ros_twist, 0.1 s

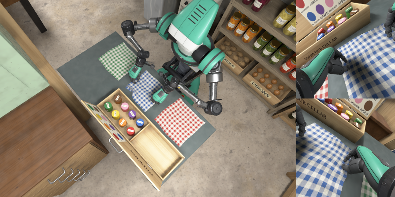R 505 -92 15, -1 15 -99, 100 3 0, 0, tips 15 39 124, 15 63 126, 6 43 75, -10 40 66, -21 39 59. L 502 96 15, -1 -14 -99, -100 3 0, 1, tips 16 -40 125, 15 -67 126, 6 -44 75, -10 -40 66, -22 -39 60. Base. Camera 922 387 1264, -29 -24 -93, -73 68 5

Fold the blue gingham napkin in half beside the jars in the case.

right_twist: {linear: {x: 0.000, y: 0.000, z: 0.000}, angular: {x: 0.00, y: 0.00, z: 0.00}}
right_gripper: {position: 0.000}
right_thumb: {thumb_x: 0.000, thumb_y: 0.000, thumb_z: 0.000}
right_index: {index_x: 0.005, index_y: -0.015, index_z: 0.000}
right_middle: {middle_x: 0.000, middle_y: 0.000, middle_z: 0.000}
right_ring: {ring_x: 0.000, ring_y: 0.000, ring_z: 0.000}
right_little: {little_x: 0.000, little_y: 0.000, little_z: 0.000}
left_twist: {linear: {x: 0.000, y: 0.000, z: 0.000}, angular: {x: 0.00, y: 0.00, z: 0.00}}
left_gripper: {position: 0.000}
left_thumb: {thumb_x: 0.000, thumb_y: 0.000, thumb_z: 0.000}
left_index: {index_x: 0.000, index_y: 0.000, index_z: 0.000}
left_middle: {middle_x: 0.000, middle_y: 0.000, middle_z: 0.000}
left_ring: {ring_x: 0.000, ring_y: 0.000, ring_z: 0.000}
left_little: {little_x: 0.000, little_y: 0.000, little_z: 0.000}
cmd_vel: {linear: {x: 0.000, y: 0.000}, angular: {z: 0.00}}
